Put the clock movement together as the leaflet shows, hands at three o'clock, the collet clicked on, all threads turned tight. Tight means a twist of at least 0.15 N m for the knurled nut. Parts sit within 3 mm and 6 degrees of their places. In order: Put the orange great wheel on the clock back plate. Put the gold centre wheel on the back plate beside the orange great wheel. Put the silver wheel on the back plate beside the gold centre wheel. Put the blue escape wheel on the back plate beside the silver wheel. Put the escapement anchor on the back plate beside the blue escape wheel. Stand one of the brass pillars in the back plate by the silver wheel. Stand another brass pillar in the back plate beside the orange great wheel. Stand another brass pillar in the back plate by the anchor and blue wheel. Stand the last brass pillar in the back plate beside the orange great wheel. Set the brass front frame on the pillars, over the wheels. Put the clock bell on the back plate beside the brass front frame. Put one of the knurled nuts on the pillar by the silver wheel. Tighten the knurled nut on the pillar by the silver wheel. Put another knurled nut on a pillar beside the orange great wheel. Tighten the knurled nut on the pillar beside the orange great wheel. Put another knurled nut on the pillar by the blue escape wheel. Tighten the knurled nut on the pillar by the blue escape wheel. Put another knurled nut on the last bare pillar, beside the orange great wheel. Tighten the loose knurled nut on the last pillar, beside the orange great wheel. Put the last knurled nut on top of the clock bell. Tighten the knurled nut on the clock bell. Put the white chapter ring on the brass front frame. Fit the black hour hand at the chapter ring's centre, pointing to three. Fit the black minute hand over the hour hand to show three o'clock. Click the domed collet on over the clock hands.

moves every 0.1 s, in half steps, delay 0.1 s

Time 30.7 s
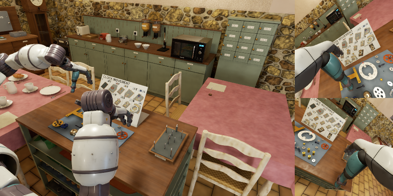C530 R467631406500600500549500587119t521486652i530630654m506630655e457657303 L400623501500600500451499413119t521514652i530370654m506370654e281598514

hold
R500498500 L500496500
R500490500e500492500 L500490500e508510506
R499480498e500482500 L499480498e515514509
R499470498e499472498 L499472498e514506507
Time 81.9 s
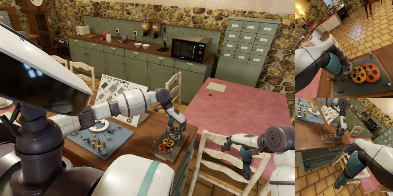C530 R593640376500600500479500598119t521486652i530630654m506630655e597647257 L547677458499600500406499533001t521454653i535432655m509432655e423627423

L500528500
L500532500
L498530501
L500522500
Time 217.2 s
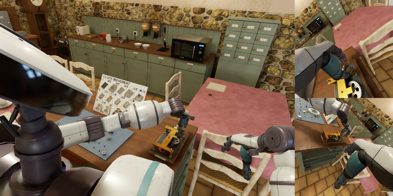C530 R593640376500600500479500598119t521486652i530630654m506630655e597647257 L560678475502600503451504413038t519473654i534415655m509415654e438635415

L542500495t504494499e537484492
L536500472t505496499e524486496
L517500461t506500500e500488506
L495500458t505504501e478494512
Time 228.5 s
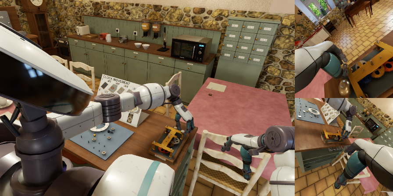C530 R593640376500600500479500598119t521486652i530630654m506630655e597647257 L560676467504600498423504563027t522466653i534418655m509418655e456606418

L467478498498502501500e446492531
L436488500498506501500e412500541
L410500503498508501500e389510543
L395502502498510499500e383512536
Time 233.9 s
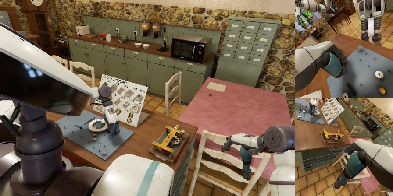C530 R593640376500600500479500598119t521486652i530630654m506630655e597647257 L454681463501600498430502571013t522460653i534426654m509428654e350608421

L586448465499446498500e487482499
L590468464502444499500e494486502
L591486462501442498500e503490503
L592492464501442498500e510488508
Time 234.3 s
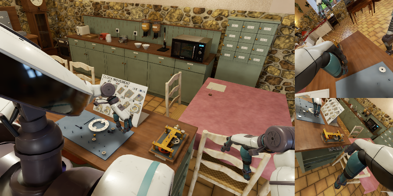C530 R593640376500600500479500598119t521486652i530630654m506630655e597647257 L472672455500600499408500538013t522460653i534426654m509428654e350604422

L589500462501444498500e520488511
L587500463501446498500
L586496465503446497500e536516511
L584502464501446498500e547560504
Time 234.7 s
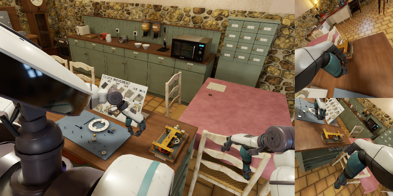C530 R593640376500600500479500598119t521486652i530630654m506630655e597647257 L491671448500600499400500498013t522460653i534426654m509428654e357603425

L587504463501446498500e561576503
L592500464503444497500
L594498463505442497500
L595500461504440499500
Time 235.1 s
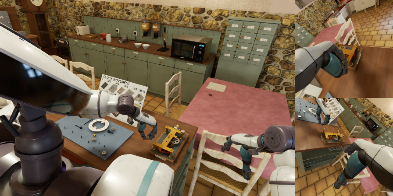C530 R593640376500600500479500598119t521486652i530630654m506630655e597647257 L509671440501600500409501459013t522460653i534426654m509428654e372616426

L595500461504440499500
L596500463504442499500e635538502
L588504465504446499500e631530497
L576506468504454499500
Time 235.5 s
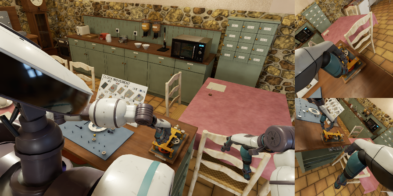C530 R593640376500600500479500598119t521486652i530630654m506630655e597647257 L526671433501600500431501428013t522460653i534426654m509428654e392623427

L552512478504468501500
L526516489502484501500
L508514498502494499500
L500508500502498499500
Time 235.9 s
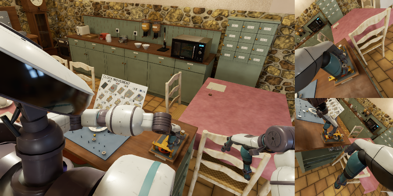C530 R594640376500600500479500598119t521486652i530630654m506630655e597647257 L538673428501600502451502413013t522460653i534426654m509428654e410629424

hold
hold
hold
hold
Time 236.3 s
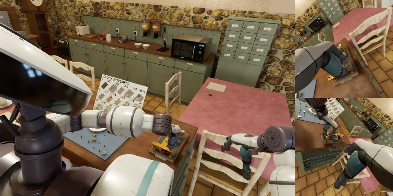C530 R593640376500600500479500598119t521486652i530630654m506630655e597647257 L538674428501600503451503413013t522460653i534426654m509428654e410629424

hold
L499504502t499488497i499505499
L499506504
L499508504
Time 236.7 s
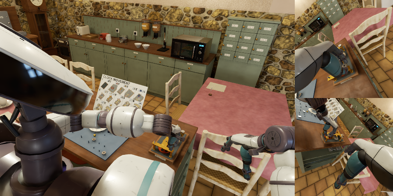C530 R593640376500600500479500598119t521486652i530630654m506630655e597647257 L538674428501600503451503413013t522460653i534426654m509428654e410629424

L501508502
L500510500
L500510500
L500510500
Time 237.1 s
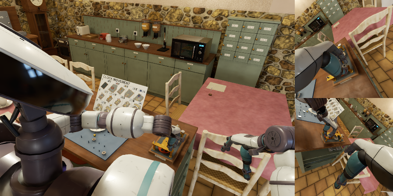C530 R593640376500600500479500598119t521486652i530630654m506630655e597647257 L538676429501600503451503413013t521460653i534426655m509428654e410630424

L500510500
L500510500
L500508500
hold
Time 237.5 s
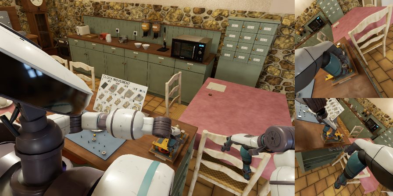C530 R593640376500600500479500598119t521486652i530630654m506630655e597647257 L538678428501600503451503413013t521460653i534427655m509428654e410631423

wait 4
Lt500494498i500502499m500503499
Lt500501500i500501500m500501500
Li500499500m500499500
hold
Lt500501500i500498500m500499500
Lm500498500
Lt500505500i500494500m500494500
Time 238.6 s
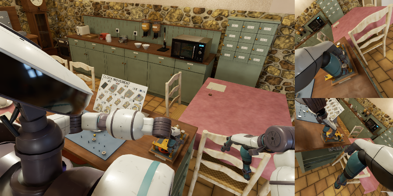C530 R593640376500600500479500598119t521486652i530630654m506630655e597647257 L538679429501600503451503413017t521463653i534425655m509426655e410631423

Lt500508500i500491500m500488500
Li500491500m500489500
Lt500503500m500494500
hold
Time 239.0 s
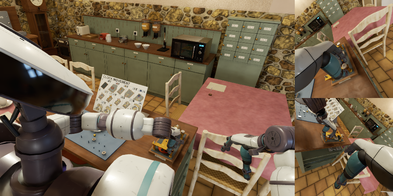C530 R593640376500600500479500598119t521486652i530630654m506630655e597647257 L538679429501600503451503413033t521469653i534417655m509416655e410631423

hold
L502498506
L505496513502500499500e503490503
L504496522e497488505
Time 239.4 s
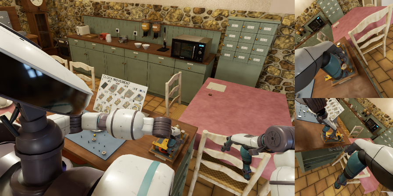C530 R593640376500600500479500598119t521486652i530630654m506630655e597647257 L539678430501600503451503413035t521470653i534415655m509414655e410631424

L493498531e487490505
L491500535
L502500541t500494499
L521500534t501493499
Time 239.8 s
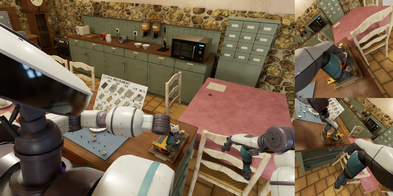C530 R593640376500600500479500598119t521486652i530630654m506630655e597647257 L538678437501600504451504413039t519474654i534415655m509414655e409629424

L537500517t503492499
L542500495t504494499
L534500473
L514500459t504501500e515504496
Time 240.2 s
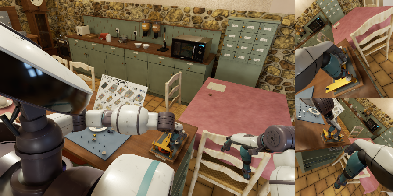C530 R593641376500600500479500598119t521486652i530630654m506630655e597647257 L545678437501600503451504413029t521464652i534414655m509414655e415629424

L493500458t502503501e498504499
L475502469t501507502e482506501
L463502483t498510502e468506502
L460502504t494511502e462502504
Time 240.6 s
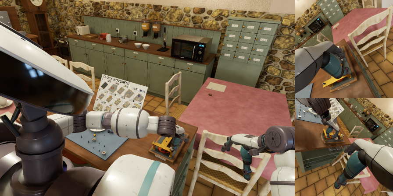C530 R593641376500600500479500598119t521486652i530630654m506630655e597647257 L542678431502600504451504413028t529463652i534414655m509414655e413630424

L465504524t491510502e464496505
L481504538t490504501
L501504543t492498500
L523502531t496496499
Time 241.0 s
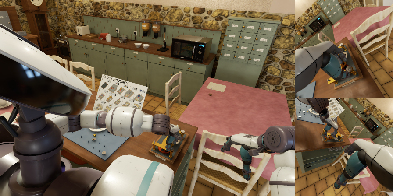C530 R593640376500600500479500598119t521486652i530630654m506630655e596647257 L538678437502600504451504413040t518475654i534414655m509414655e409629424

L537500515t499495499
L538498494t503496499
L530498474t507496500
L515500461t509499500e515504496
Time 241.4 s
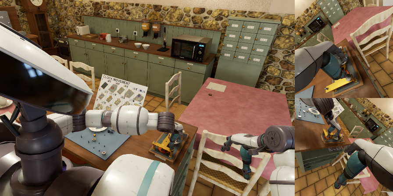C530 R593640376500600500479500598119t521486652i530630654m506630655e597647257 L545678438501600504451504413029t515464652i534414655m509414655e415629424

L497502455t509505501e499504498
L478504464t506509502e484506500
L463502477t504516504
L458502498t498518503
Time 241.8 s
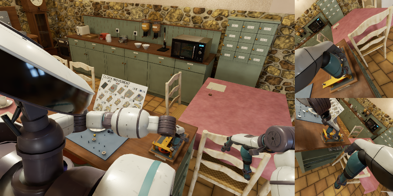C530 R594641376500600500479500598119t521486652i530630654m506630655e597647257 L543678431502600504451504413027t530462652i534414655m509414655e413630424

L462504522t493515502
L479504539t492508501
L500502541t493501500
L523500531t495497500
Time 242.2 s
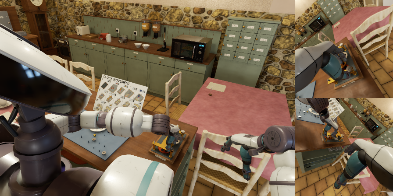C530 R593640376500600500479500598119t521486652i530630654m506630655e596647257 L538678437502600504451504413044t521479654i534414655m509414655e408629424

L537500515t498494499e531492500
L538500496t501491499e535494499
L534500473t506491500e532502496
L518502458t510494500e519508493
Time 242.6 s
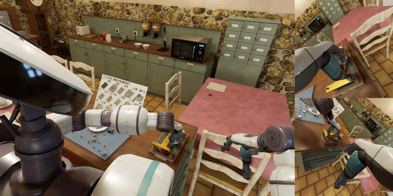C530 R593640376500600500479500598119t521486652i530630654m506630655e597647257 L543678439501600504451504413036t510471652i534414655m509414655e413628424

L502500452t514500502e503510495
L483500459t512508502
L464506474t508513503
L459506484t503518504
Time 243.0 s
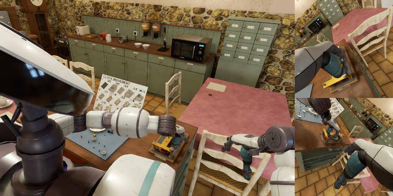C530 R594641376500600500479500598119t521486652i530630654m506630655e597647257 L543678431502600504450504413025t529460651i534414655m509414655e413630424

L465504486498498501500t497516503
L482504486t493503501i500504500m500504500
L496508491t494494499i499502500m500502500
L501508496t496484497i499505499m500505498
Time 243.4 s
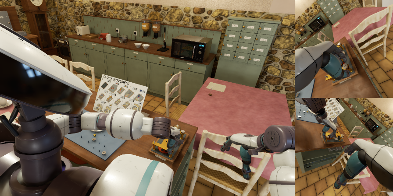C530 R593640376500600500479500598119t521486652i530630654m506630655e597647257 L538679428502600503451504413033t524471654i534417655m509417655e409631423

Lt498495499i500502500m500502500
L500500500t499495499i500503499m500503499
Lt500491498i499506499m499506499
Lt501485496i499508498m499508497
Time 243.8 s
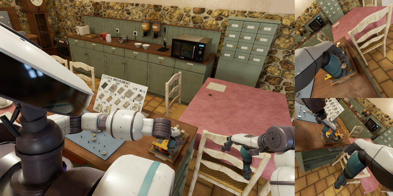C530 R593640376500600500479500598119t521486652i530630654m506630655e597647257 L538679428502600503451503413020t522461652i533421654m509421653e410632423

Lt499504501i500498501m500498501
L501500502t499507502i501495501
Lt499508502i501495501m501494502
Lt500504501
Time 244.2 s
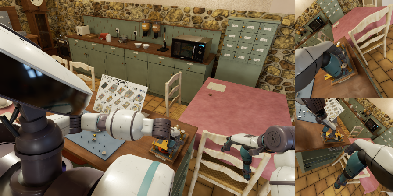C530 R593640376500600500479500598119t521486652i530630654m506630655e597647257 L538679428501600503451503413026t521466654i534419655m509419654e409632423

Lt500503500i500497500m500497500
Lt500503499i500497500m500497500
Lm500497500
hold
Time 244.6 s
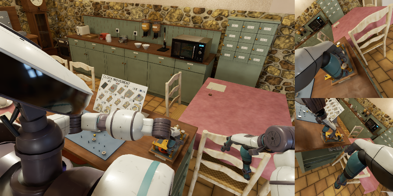C530 R593640376500600500479500598119t521486652i530630654m506630655e597647257 L538679428502600503451503413033t521469653i534416655m509415655e409632423

hold
hold
L503498505
L510494514
L507492525e502486506
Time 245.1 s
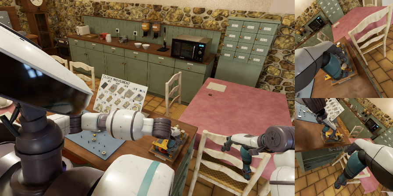C530 R593640376500600500479500598119t521486652i530630654m506630655e597647257 L539679430501600503451503413034t521470653i534415655m509415655e410631423

L494496533e487484507
L491498537t500497500
L500502541t500493500
L521502534t501491500
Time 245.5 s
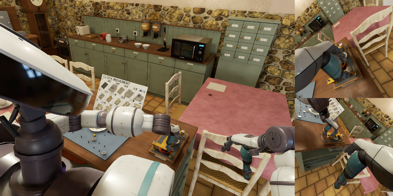C530 R593640376500600500479500598119t521486652i530630654m506630655e596647257 L538678437501600503451503413040t519475654i534415655m509415655e409629424

L537502517t502490499
L542502495t504492499
L535500474502500499500
L518500458t503501500e520504497
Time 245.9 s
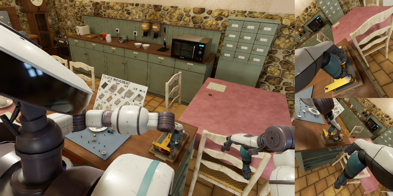C530 R594641376500600500479500598119t521486652i530630654m506630655e597647257 L545678437501600503451503413029t521464653i534415655m509415655e416629424

L501500448t501503501e508504498
L478500456t500505501
L455500479t499505501
L453500496t499503500
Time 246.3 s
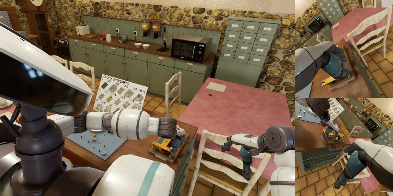C530 R593640376500600500479500598119t521486652i530630654m506630655e597647257 L541678429502600504451504413032t522468653i534415655m509415655e413630423

L473498499498500501500
L493500498t499497500i500504500m500504500
L502508499499500502500t500495499i500502499m500502499
L502510499t500488498i499505499m499505499
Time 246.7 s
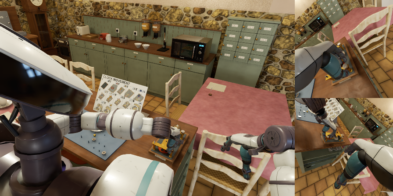C530 R593640376500600500479500598119t521486652i530630654m506630655e597647257 L538679428501600503451503413029t522467653i534418654m509417654e410631423

Lt500499500i500501500m500502500
Lt500495499i499503500m500503499
Lt501490497i499505499m500505498
Lt500503501i500499501m500499501
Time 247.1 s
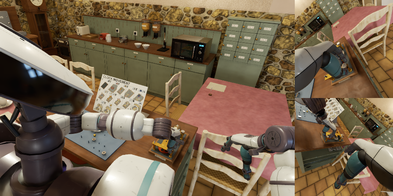C530 R593640376500600500479500598119t521486652i530630654m506630655e597647257 L538679428501600503451503413019t522460652i533421654m509421653e410631423

Li501498501
Lt499507502i501497501
Lt500503500m500499500
Lt500501500
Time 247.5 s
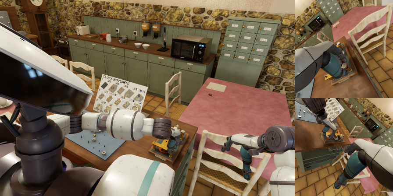C530 R593640376500600500479500598119t521486652i530630654m506630655e597647257 L538679428501600503451503413027t521466653i534419655m509419654e410631423

hold
L502498499
L502498499499496498500
L500498500499490498500
L500502500500472500500e527508493
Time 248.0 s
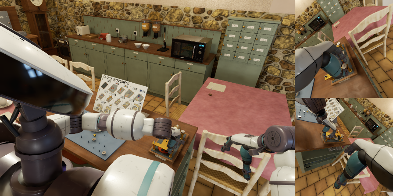C530 R593640376500600500479500598119t521486652i530630654m506630655e597647257 L538679428502600503454503411027t521466653i534419655m509419654e410632423

L502502499500448500500
L506500498500432500500e574524475
L505502497501428502500
L504498499501440504500t500496500i500504500m500503500
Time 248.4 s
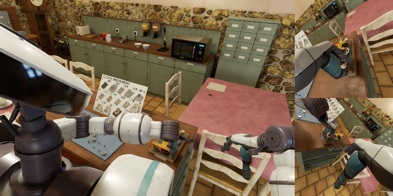C530 R593640376500600500479500598119t521486652i530630654m506630655e597647257 L539679429501600502497502400027t521466653i534419655m509419654e423637418

L501502498501460504500t500494500i500506500m500505500
Li500506500m500505500
L498500501502504501500t500495500i500506500m500505500
L498502499500530500500t500500499i500506500m500500499e470484518
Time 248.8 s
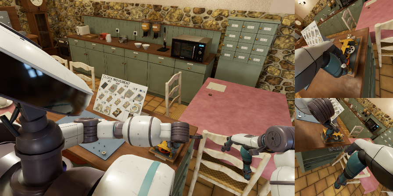C530 R593640376500600500479500598119t521486652i530630654m506630655e597647257 L539679428499600503512503401017t522461654i534425655m509423655e429639416

L498502501500556500500i500506500m500499500
L498500501500574500500t500495499i499503499m500503499e420468535
L496500499499582498500t501485496i498506497m500507498
L494498502498584499500t501477493i498509496m499511496e408464528
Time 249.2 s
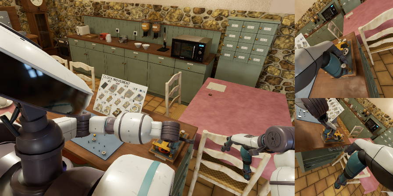C530 R593640376500600500479500598119t521486652i530630654m506630655e596647257 L539679428500600504464503407014t523461653i534429655m509424654e415632422

L495498503498586499500t501476492i498509496m499510496
L495498505498586499500t500478493m499511496e421458522
L495498505497586497500t499478493
L496498507497582497500
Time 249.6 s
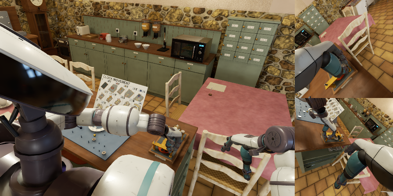C530 R593640376500600500479500598119t521486652i530630654m506630655e596647257 L538679428501600502416502446011t524458653i533429654m508425654e400624427

L496498507497576497500e470446518
L498500507498572499500e487434522
L498498509498566499500
L500498508498564499500
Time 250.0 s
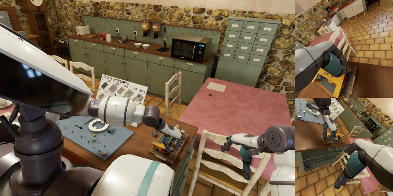C530 R593640376500600500479500598119t521486652i530630654m506630655e597647257 L538679428502600501400502496011t524458653i533429654m508424655e397613431

L500498508498564499500
L502498508498564499500t497479493m500511495
L502500508498566499500e542510495
L504500509498572501500e559504495
